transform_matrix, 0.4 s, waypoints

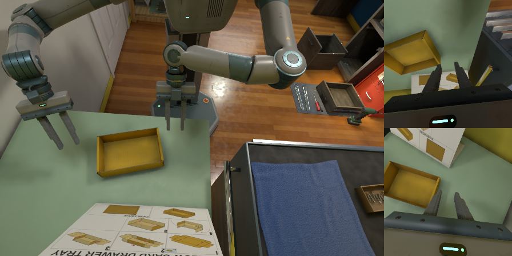R 522 -547 950, 49 10 -87, 19 -98 0, 40. L 515 -179 949, 49 -8 -87, 16 99 0, 40. Base. Camera 872 -250 1583, -47 18 -87, 21 97 9
right matrix: 0.852 0.190 0.488 0.522 0.164 -0.982 0.096 -0.547 0.497 -0.002 -0.868 0.950; gripper: 0.040
left matrix: -0.855 0.160 0.493 0.515 0.139 0.987 -0.080 -0.179 -0.499 -0.001 -0.866 0.949; gripper: 0.040
base: 0.000 0.000 0.000

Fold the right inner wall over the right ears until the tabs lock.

done
